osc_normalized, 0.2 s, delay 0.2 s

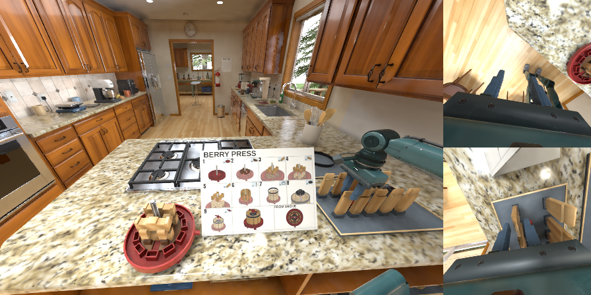R 339 -583 132, 1 0 -100, 96 -26 0, 29. L 377 424 270, -1 2 -100, 15 -99 -2, 52. Base. Camera 116 -29 526, 83 -28 -48, -31 -95 0

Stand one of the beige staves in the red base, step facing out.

[0.000, 0.000, 0.000, 0.000, 0.000, 0.000, 1.00, 0.000, 0.000, 0.000, 0.000, 0.000, 0.000, 0.05, 0.000, 0.000, 0.000]
